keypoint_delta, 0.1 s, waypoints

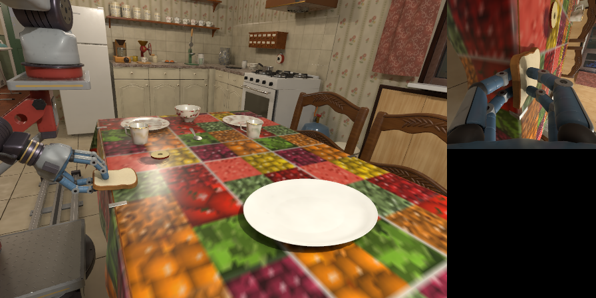R -319 350 603, 73 57 38, 51 -82 26, 16, tips 18 -16 146, 18 16 146, -18 15 146, -18 -16 146. Base. Camera 369, 2 37 93, 100 -6 0

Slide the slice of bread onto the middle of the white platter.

R498494499503496501498504498t500502500i500498500m500498500r500503500 B500500500
